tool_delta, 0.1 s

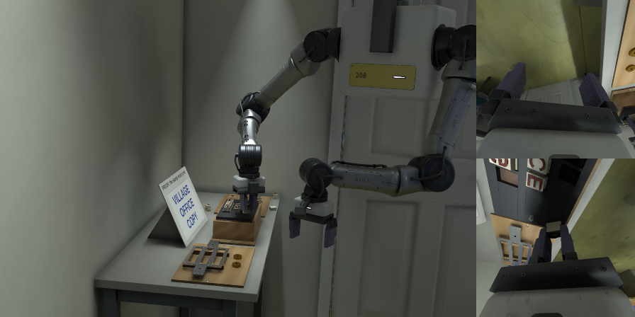R 50 498 1700, 0 100 0, 93 0 37, 19. L 211 474 1352, 0 100 0, -79 0 62, 94. Base. Camera 612, 1 19 98, 100 -3 0

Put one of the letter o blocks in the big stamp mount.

R520511492499497513481 L500500500 B500500500
